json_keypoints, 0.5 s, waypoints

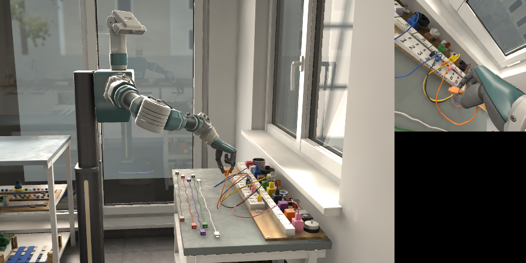R 491 -238 947, 4 -12 -99, 100 0 4, 5, tips 17 32 124, 16 60 125, 7 45 64, -10 43 57, -22 42 51. Base. Camera 187 -1806 1434, 11 97 -20, 99 -11 1
{"arm": {"points": [485.9, -223.7, 1066.5, 477.9, -237.6, 946.9, 503.1, -237.6, 947.8], "thumb": [17.4, 32.4, 124.2], "index": [15.9, 60.4, 125.4], "middle": [6.5, 44.8, 63.9], "ring": [-9.9, 42.8, 56.8], "little": [-22.1, 42.0, 51.4]}, "base": [0.0, 0.0, 0.000]}

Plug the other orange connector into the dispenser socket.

{"arm": {"points": [539.6, -303.4, 1055.6, 534.0, -346.7, 943.4, 553.9, -346.5, 944.1], "thumb": [18.8, 44.7, 120.7], "index": [17.8, 48.0, 121.1], "middle": [6.5, 44.8, 62.8], "ring": [-9.9, 42.8, 55.9], "little": [-21.1, 41.9, 51.4]}, "base": [0.0, 0.1, 0.000]}
